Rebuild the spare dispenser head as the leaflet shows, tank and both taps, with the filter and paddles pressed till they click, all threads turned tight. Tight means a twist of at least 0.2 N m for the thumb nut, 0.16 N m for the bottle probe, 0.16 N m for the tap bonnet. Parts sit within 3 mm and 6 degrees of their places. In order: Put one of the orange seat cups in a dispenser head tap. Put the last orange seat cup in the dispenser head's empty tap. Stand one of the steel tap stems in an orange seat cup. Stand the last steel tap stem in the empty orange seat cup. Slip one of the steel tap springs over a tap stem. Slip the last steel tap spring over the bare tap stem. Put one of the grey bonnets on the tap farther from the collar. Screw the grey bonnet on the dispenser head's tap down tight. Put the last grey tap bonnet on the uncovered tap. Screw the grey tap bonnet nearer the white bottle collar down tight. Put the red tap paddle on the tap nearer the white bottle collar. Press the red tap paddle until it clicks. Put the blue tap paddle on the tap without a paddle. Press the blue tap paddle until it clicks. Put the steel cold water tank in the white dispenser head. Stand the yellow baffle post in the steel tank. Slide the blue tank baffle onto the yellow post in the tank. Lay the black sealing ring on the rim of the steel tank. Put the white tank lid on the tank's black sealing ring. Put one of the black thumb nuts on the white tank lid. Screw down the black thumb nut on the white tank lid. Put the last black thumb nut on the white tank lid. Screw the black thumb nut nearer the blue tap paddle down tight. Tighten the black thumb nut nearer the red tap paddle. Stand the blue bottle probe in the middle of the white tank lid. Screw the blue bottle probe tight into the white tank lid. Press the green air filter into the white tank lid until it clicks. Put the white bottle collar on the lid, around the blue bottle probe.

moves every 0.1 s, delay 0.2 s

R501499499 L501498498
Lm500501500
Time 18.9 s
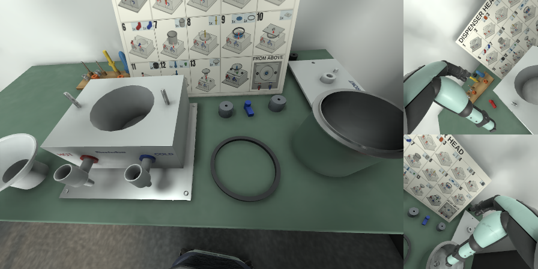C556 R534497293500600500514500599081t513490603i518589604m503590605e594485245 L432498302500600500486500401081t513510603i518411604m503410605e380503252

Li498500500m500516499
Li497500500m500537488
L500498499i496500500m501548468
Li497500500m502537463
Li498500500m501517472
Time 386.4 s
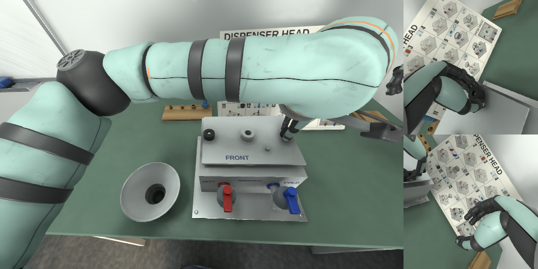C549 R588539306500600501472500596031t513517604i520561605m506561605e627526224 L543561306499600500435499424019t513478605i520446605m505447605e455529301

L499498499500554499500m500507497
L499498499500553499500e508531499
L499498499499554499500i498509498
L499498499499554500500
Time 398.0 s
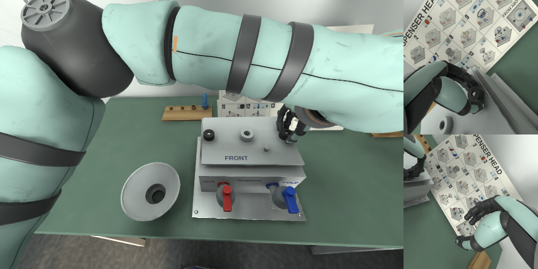C548 R588540307500600501472500596031t513517604i520561605m506561605e626526225 L543562307501600500503500400024t512480604i520443605m505443605e468509291

L498499499499544500500i500505500m500499500
L498499499499552500500t501496499i499501499m500501499e465550529
L499499499500554500500t501490498i499503498m500503498
L500499498500554500500t501485497i499506498m500506498
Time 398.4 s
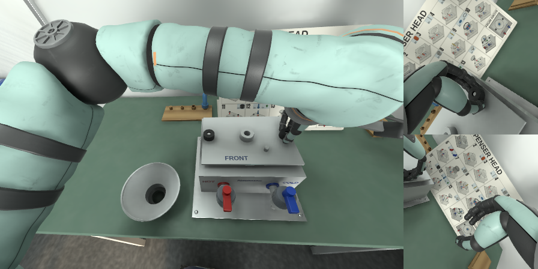C549 R588540306500600500472500596031t513517604i520561605m506561605e627526225 L543562306500600499451499413022t513480604i520446606m505445605e458521299

L499498498500554499500i499507498
L499498499500554499500m500505498
L499499499500553499500i499508498m500506498
L499499499499553499500
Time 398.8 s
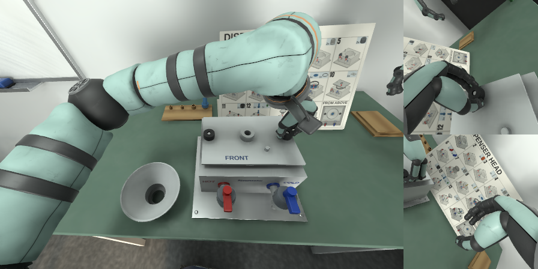C549 R588540306500600501472500596031t513517604i520561605m506561605e627526224 L543561306499600500403499476019t513477604i520445605m505446605e451539303

L499498499499554500500
L499498499500554500500
L499499498501550499500
L498499498501531499500
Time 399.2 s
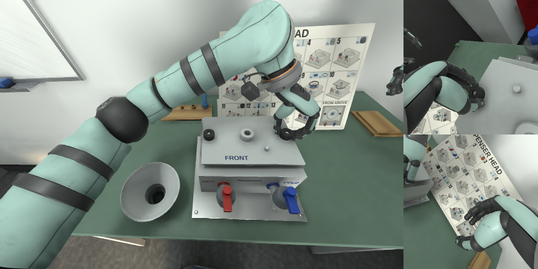C549 R588540306500600500472500596031t513517604i520561605m506561605e627526224 L543562306500600499422500562019t513477604i520445605m506446605e461544301

L498498499
hold
L498498499500500500500
hold
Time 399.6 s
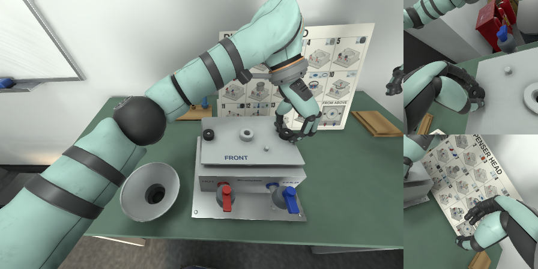C549 R588540306500600500472500596031t513517604i520561605m506561605e627526225 L543562306500600500434500575019t513477604i520445605m506446605e467542299

hold
L498498499501501500500t500491498i499506498m500505498
L498498499501498500500t500497499i500502499m500502499
L498498499500478501500t500501500i500499500m500499500
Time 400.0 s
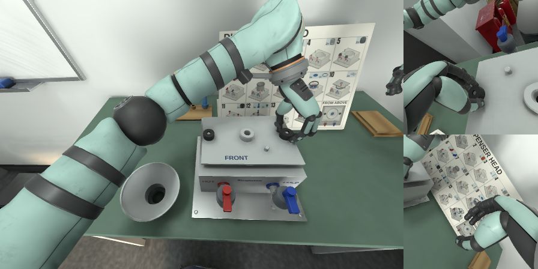C549 R588540306500600500472500596031t513517604i520561605m506561605e627526225 L543561306500600500435500576019t513477604i520445605m506446605e467542299

L498498499500457501500t500501500i500499500m500499500e468511510
L497499499500447500500t501502500i500498500m500498500
L498499499500445499500t501502500i500497500m500498500
L499498499500446499500t500504500i500495500m500495500
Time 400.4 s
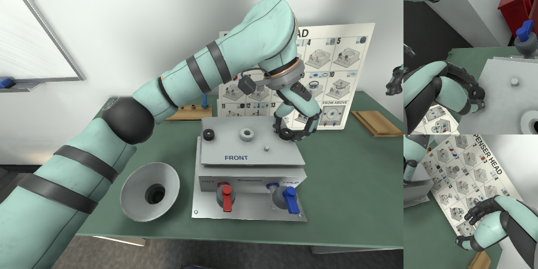C549 R588540306500600500472500596031t513517604i520561605m506561605e627526224 L543561306499600500405499531023t513479604i521443605m506444605e456544302

L499498499500446499500t500503500i499496500m500495500e488476501
L499499499501446499500
L500498498501446499500t500501500
L499498498500446499500
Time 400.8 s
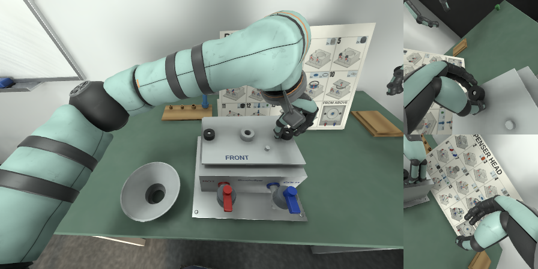C549 R588539306500600500472500596031t513517604i520561605m506561605e627526224 L543561306499600500413499451031t513482604i520438605m506439605e451533303

L499498499500446500500t500497500i500503500m500503500
L499498499500446500500t500495500i500505500m500505500
L499498499501449500500i500505500
L499498499501469500500t500498500i500505500m500505500
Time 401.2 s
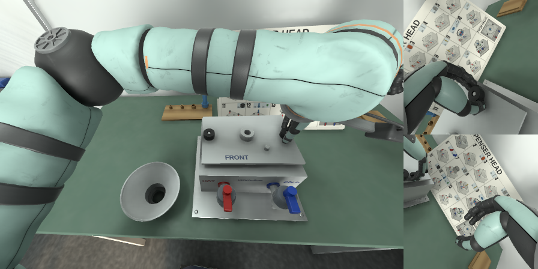C549 R588539306500600500472500596031t513517604i520561605m506561605e627526225 L543561306500600500486500401026t513480604i520442605m506442605e463513294

L499498499500495500500t501501500i500505500m500505500
L498499499499523501500i500505500m500505500
L498499499500543500500i500505500m499500500
L498499498500551500500t500495499i500502499m499501499e464548529
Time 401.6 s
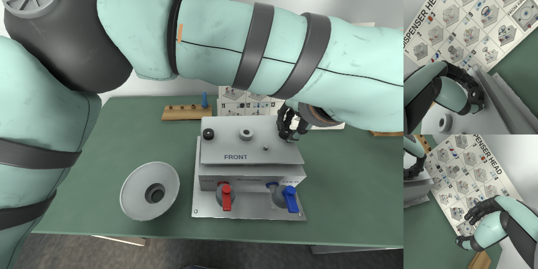C549 R588539306500600500472500596031t513517604i520561605m506561605e626526225 L543561306500600500488500401022t513481605i520446606m506446606e465511292

L499499498500554500500t500490498i499504498m500503498
L500499498499554499500t501485496i499507497m500506497
L499499498499554499500m500506498
L499499499500554499500i499508498
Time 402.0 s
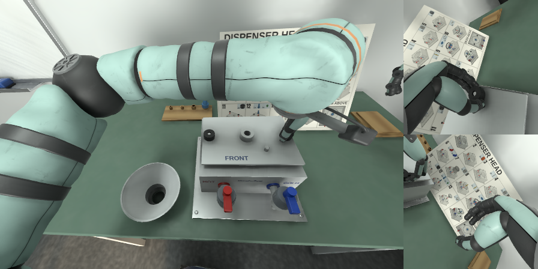C549 R588540306500600501472500596031t513517604i520561605m506561605e627526224 L543562306499600500420499439020t513478604i520446605m505446605e452531302

L499498499500553499500t501488497
L499498499500553500500m500506498
L499499499500554500500
L498499499500554499500
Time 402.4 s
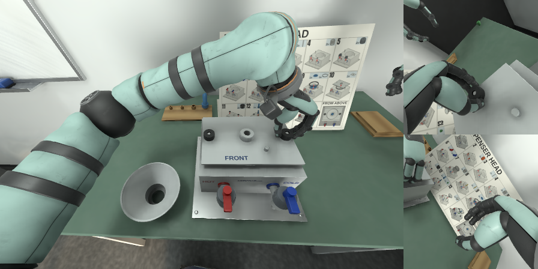C549 R588540306500600500472500596031t513517604i520561605m506561605e627526224 L543562306499600500401499516019t513478604i520446606m505446605e453543303

L498498499500550499500t501491498i499506498m500505498
L498498499501532500500t500497499i500502499m500502499
L498499499501508500500t500501500i500499500m500499500
L498498499501479501500t500502500i500499500
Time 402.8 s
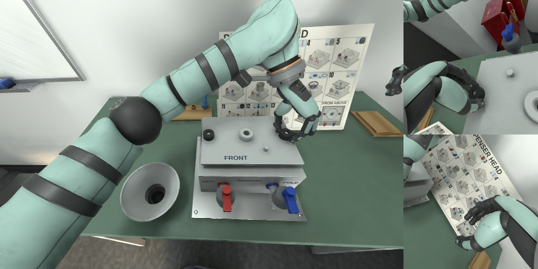C549 R588540306500600500472500596031t513517604i520561605m506561605e626526225 L543562306500600499434501575020t513478604i521445605m505446605e466542299

L498498499500456501500t500502500i500498500m500498500e469510510
L498499499500447500500t500502500i500498500m500498500
L499499499500446499500t500504500i500496500m500496500
L499499499501446499500t500502500
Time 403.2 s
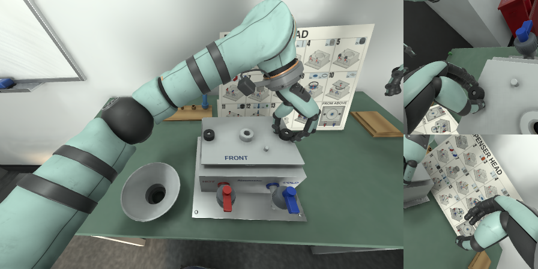C549 R588540306500600501472500596031t513517604i520561605m506561605e627526225 L543562306499600500405499532024t513480604i521443606m505443605e456544303

L499498499501445499500i499495500m500497500
L499498498500446499500i499498500e501469497
L499498498500446499500i500499500
L499498499501446499500m499503499
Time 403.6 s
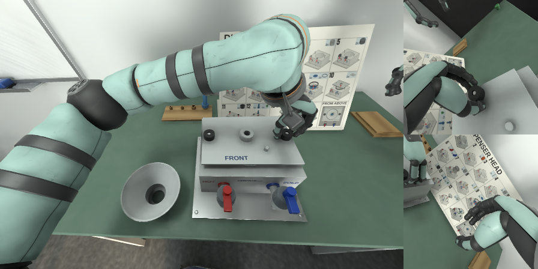C549 R588540306500600500472500596031t513517604i520561605m506561605e627526225 L543562306499600499413499451032t513482604i520438606m506436606e450532303

L497498500501445500500t500498501i500504500m498503499
L495498501500445501500t500496501i500506500m497504499
L493498502501449501500i499506500m495503499
L491498502502468501500t500495500i500506500m492500499
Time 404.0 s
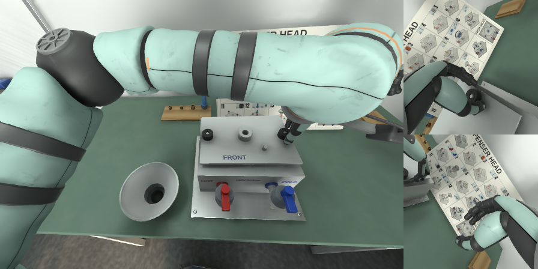C548 R588540307500600501472499596031t513517604i520561605m506561605e625526225 L544562306501600499484499401033t513480605i520442606m515425606e462514295

L488499503502492501500t500495500i500506500m490497499
L486499504501518501500i500506500
L486499504501539501500t500495500i500506500
L490499503501548501500t500495500i500506500m490498500
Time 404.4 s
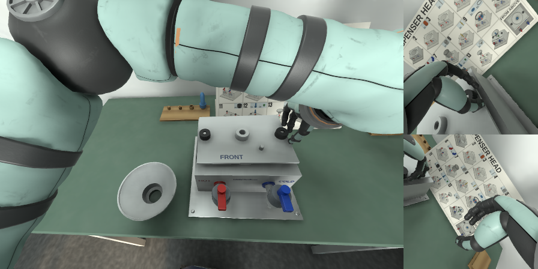C548 R587540307500600501472499596031t513517604i520561605m506561605e625526226 L543562306501600499485499401028t513476605i520448606m515422606e463511293

L497500501501552501500t498496499i499505499m497500500
L500500500501553501500t499491497i497510496m499503500
L500501499500553501500t499486495i496513495m500506499e486547511
L498500500500554500500t501484495
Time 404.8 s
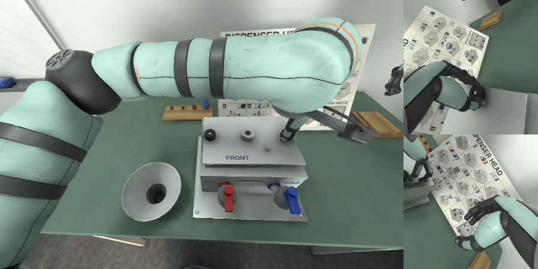C549 R588540306500600501472500596031t513517604i520561605m506561605e627526225 L543561306499600500415500448030t513477605i521446607m505422606e451529302

L498499500500554499500
L499499500500554499500m500501500
L499499500500554500500t501486496
L499499500499555500500
